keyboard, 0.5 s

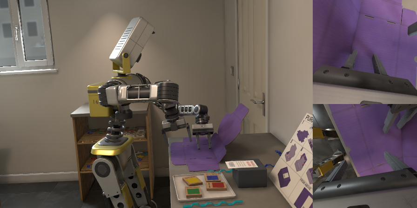R 86 494 1636, 20 98 8, 98 -20 -11, 110. L 221 547 1692, -2 84 -55, -100 1 4, 45. Base. Camera 565, -1 18 98, 100 6 0

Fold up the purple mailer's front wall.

R> d1 f49 s1 k4 e3 j7
